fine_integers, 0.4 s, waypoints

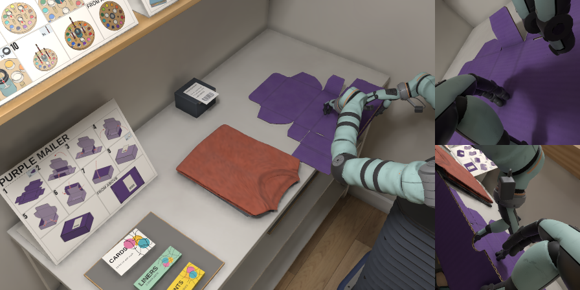R 445 -173 73, 34 29 -90, 68 58 45, 54, tips 14 4 104, 17 70 105, 3 71 105. L 537 -98 15, 1 0 -100, -89 46 -1, 69, tips 12 1 105, 18 -81 106, 3 -81 105. Base. Camera -23 1058 1140, 49 -48 -72, -70 -71 0
44519,-17321,7267,12159,26172,6161,5373,1444,392,10401,1748,6994,10518,350,7056,10516,53689,-9754,1450,-16286,26742,-135,6899,1248,93,10483,1778,-8079,10551,300,-8053,10533,0,0,0

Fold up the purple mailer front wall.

49379,-16636,4932,12847,27465,2793,3495,960,1537,10413,1743,6958,10519,353,7097,10519,53677,-9638,326,-16310,26832,2,7390,1348,493,10383,1775,-8076,10553,414,-8228,10634,19,-2,0
